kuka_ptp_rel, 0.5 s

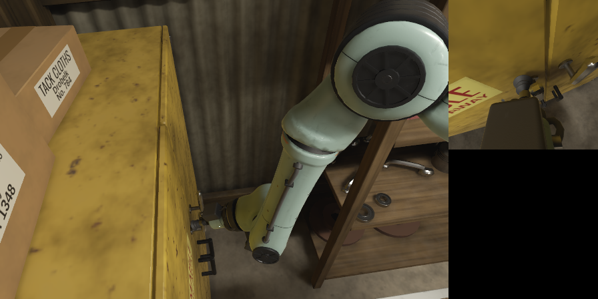R joints -52 65 9 108 -15 -50 -7, 611 501 840, 23 84 -50, 96 -27 0, 40. Camera 239 450 1467, 69 -6 -72, -13 -99 -4

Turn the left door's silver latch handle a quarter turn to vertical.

PTP_REL {A1 0.01, A2 -4.34, A3 -0.48, A4 11.02, A5 1.10, A6 -6.70, A7 -1.16}
